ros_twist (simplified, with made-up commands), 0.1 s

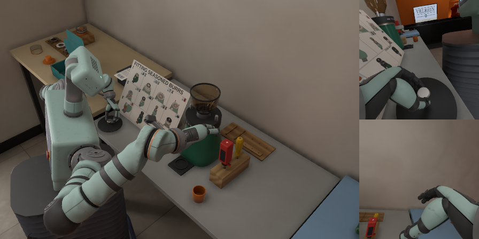R 396 -403 524, 43 45 -78, 90 -21 37, 75, tips 13 -5 105, 18 83 106, 3 84 106. L 236 339 31, -45 -36 -82, -63 78 0, 22, tips 13 -20 105, 18 -56 105, 3 -54 106. Base. Camera 84 -1029 1193, 28 70 -66, 93 -36 1

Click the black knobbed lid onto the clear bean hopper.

right_twist: {linear: {x: 0.000, y: 0.000, z: 0.000}, angular: {x: 0.00, y: 0.00, z: 0.00}}
right_gripper: {position: 0.075}
right_thumb: {thumb_x: 0.000, thumb_y: 0.000, thumb_z: 0.000}
right_index: {index_x: 0.000, index_y: 0.000, index_z: 0.000}
right_middle: {middle_x: 0.000, middle_y: 0.000, middle_z: 0.000}
left_twist: {linear: {x: 0.000, y: 0.000, z: 0.000}, angular: {x: 0.00, y: 0.00, z: 0.00}}
left_gripper: {position: 0.007}
left_thumb: {thumb_x: 0.001, thumb_y: -0.019, thumb_z: -0.013}
left_index: {index_x: 0.005, index_y: 0.009, index_z: -0.014}
left_middle: {middle_x: 0.002, middle_y: 0.016, middle_z: -0.005}
cmd_vel: {linear: {x: 0.000, y: 0.000}, angular: {z: 0.00}}
